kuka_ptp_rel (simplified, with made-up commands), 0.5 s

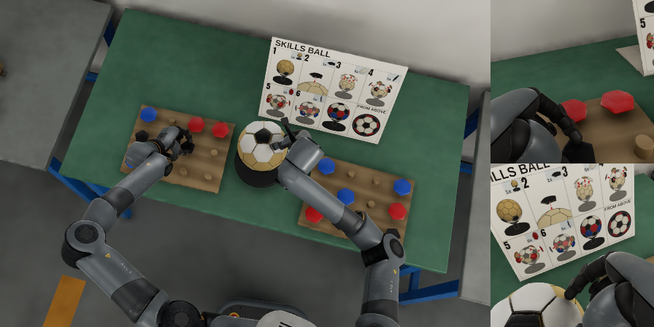R joints 56 22 -39 100 38 -102 124, 625 30 1028, 11 61 -78, 59 -67 -44, 26, tips 17 18 124, 26 77 125, 6 44 75, -13 41 67. L joints 68 78 -96 91 104 -13 29, 648 334 837, 3 -45 -89, -100 -6 0, 12, tips 16 -27 123, 25 -66 124, 6 -45 64, -14 -43 57. Torso joints 628. Base. Camera 103 66 2334, 32 4 -95, 13 -99 0

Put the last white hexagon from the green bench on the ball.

R: PTP_REL {A1 -0.73, A2 1.87, A3 1.95, A4 2.59, A5 1.29, A6 -0.86, A7 -2.11}
R: GRIP(25.3)
L: PTP_REL {A1 2.11, A2 3.93, A3 0.35, A4 4.87, A5 0.60, A6 -0.03, A7 -4.96}
L: GRIP(0.0)
SET_torso({t1 0.9})
